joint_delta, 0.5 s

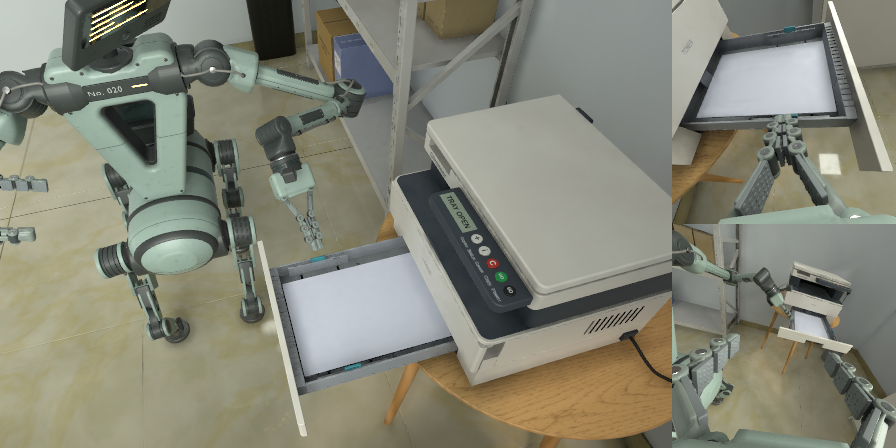R joints 43 44 -8 111 -62 84 -37, 478 -118 264, 3 95 -30, 100 -1 6, 116. L joints 14 67 -9 136 -142 82 54, 539 342 77, 73 14 -67, 17 -98 -1, 0. Torso joints 204. Camera 1160 238 837, -65 16 -75, 27 96 -3

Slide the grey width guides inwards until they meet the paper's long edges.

L555464455460485506475501
